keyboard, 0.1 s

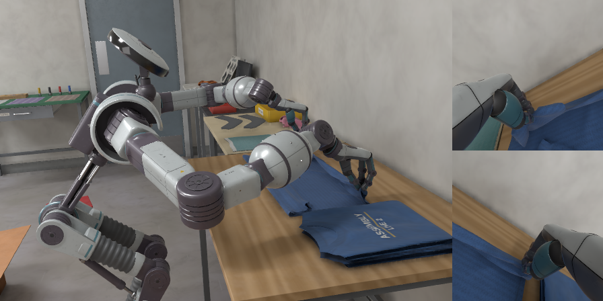R 416 534 1354, 25 97 5, 95 -26 19, 0, tips 21 48 154, 29 63 155, 6 60 154. L 298 465 1809, 25 97 7, -93 26 -25, 0, tips 21 -46 154, 30 -64 155, 6 -60 154. Base. Camera 608, -1 28 96, 100 5 0

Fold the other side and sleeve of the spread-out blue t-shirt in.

R> a4 f1 L> a10 f5 s2 q1 l1
